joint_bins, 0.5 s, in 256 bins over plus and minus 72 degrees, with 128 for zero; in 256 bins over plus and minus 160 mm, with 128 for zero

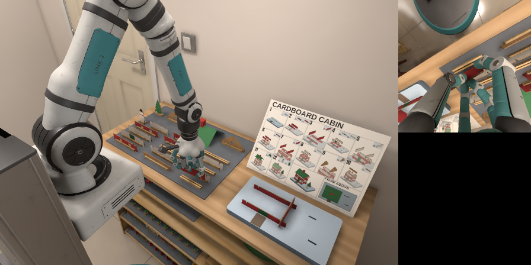R joints 13 27 135 0 18 -14, 411 -78 899, 0 0 -100, 100 2 0, 2, tips 0 -5 146, 41 -13 147, 6 9 145, -6 9 146, -41 -13 147. Torso joints 760. Base. Camera -161 -499 1577, 67 45 -59, 55 -84 -1

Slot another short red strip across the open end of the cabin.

148 109 139 128 136 73 0 128 128 128 128 128 128 128 128 128 128 128 128 128 128 128 128 128 128 128
